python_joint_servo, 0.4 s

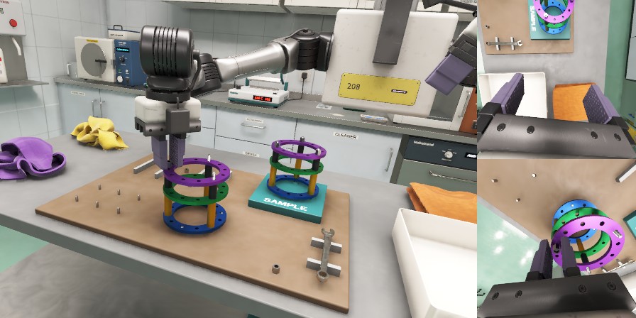R joints 69 39 -56 70 -113 103 149, 636 -351 133, 0 0 -100, -82 58 0, 17. L joints 76 31 -52 115 -80 97 -18, 435 64 295, -7 -45 -89, -98 19 -1, 94. Torso joints 338. Camera 1055 -87 317, -89 -29 -34, -34 94 8
right.servo_j([1.206, 0.688, -0.971, 1.228, -1.964, 1.801, 2.594])
right.gripper.move(0.017)
left.servo_j([1.323, 0.537, -0.904, 2.000, -1.403, 1.698, -0.313])
left.gripper.move(0.094)
torso.move(0.338)

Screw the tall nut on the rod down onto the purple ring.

right.servo_j([1.235, 0.702, -1.031, 1.228, -1.923, 1.774, 2.012])
